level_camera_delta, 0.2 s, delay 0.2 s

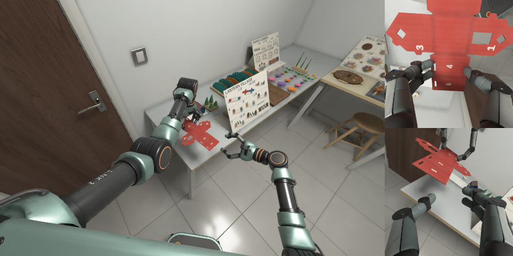R 167 612 412, -71 35 61, 40 -51 76, 50, tips 0 -34 146, 12 33 147, -12 33 146. L -19 591 519, 0 100 0, -70 0 -72, 56, tips 0 36 142, 12 -37 143, -12 -37 143. Base. Camera 795, 0 77 64, 100 0 0

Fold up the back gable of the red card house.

R488501558467496492501t500500500i500499500m500499500 L511496494500536500485t500493498i500506499m500506499 B500500500
